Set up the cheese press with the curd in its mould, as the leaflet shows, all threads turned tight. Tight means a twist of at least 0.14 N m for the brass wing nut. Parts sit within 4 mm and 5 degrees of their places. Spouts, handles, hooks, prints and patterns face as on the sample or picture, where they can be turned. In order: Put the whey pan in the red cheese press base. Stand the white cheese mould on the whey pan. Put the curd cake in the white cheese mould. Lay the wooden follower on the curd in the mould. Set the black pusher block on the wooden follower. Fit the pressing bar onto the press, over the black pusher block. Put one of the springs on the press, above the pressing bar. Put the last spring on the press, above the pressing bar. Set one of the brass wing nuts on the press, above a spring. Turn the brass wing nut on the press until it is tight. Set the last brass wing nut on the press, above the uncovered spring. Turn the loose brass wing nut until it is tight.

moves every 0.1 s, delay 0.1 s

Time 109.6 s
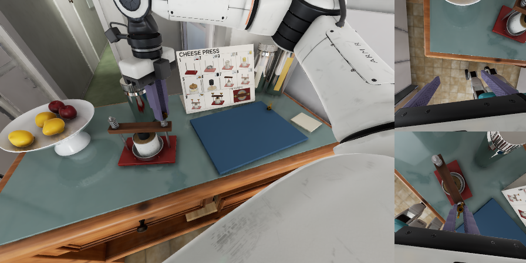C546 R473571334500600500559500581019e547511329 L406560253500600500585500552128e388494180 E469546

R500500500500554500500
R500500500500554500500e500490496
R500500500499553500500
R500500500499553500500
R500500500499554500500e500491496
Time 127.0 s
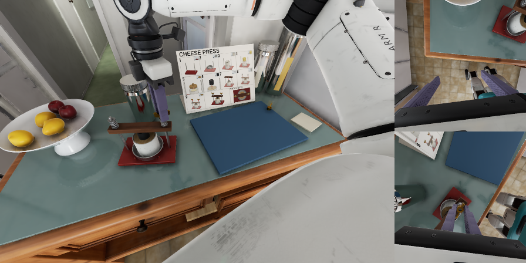C546 R473572333500600500556500417034e548503326 L406560253500600500585500552128e388494180 E469546

R500500501499500500500
R500500501499496500500
R500500500500477500500e500501501
R500500500500457500500
R500500500500448500500
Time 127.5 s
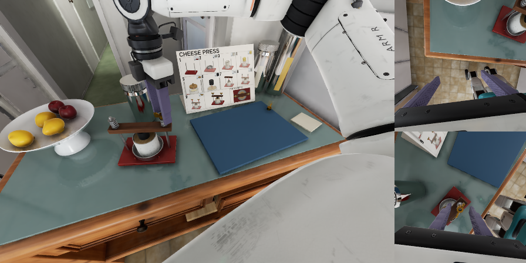C546 R473572333500600499567499426056e547504326 L406560253500600500586500552128e388494180 E469546

R500500500500446501500e501508503
R500500500500445501500
R500500500500445500500
R500500501500446500500e499507503
R500500500500446500500
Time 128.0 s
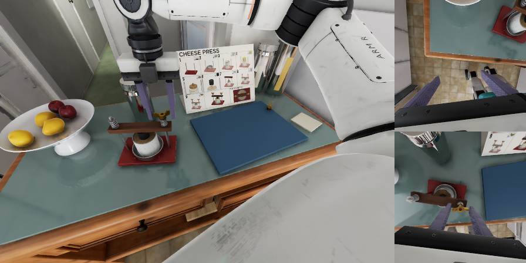C546 R473572334500600499598500518056e547509329 L406560253500600500585500552128e388494180 E469546

R501500500501446500500
R500500500500446501500e500506502
R500500500500446500500
R500500500500446500500
R500501500500445500500e499506502
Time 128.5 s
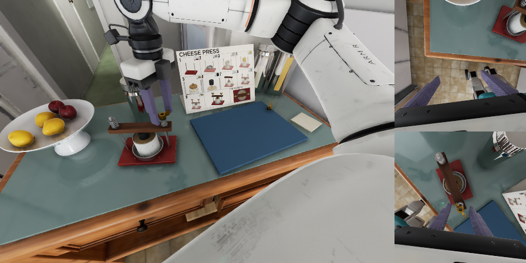C546 R473572334500600499535501594056e547513330 L406560253500600500585500552128e388494180 E469546

R500501500500445500460
R500500500500446501460
R500500500500450501460e501504501
R500500501501469500500
R500500500501489500460
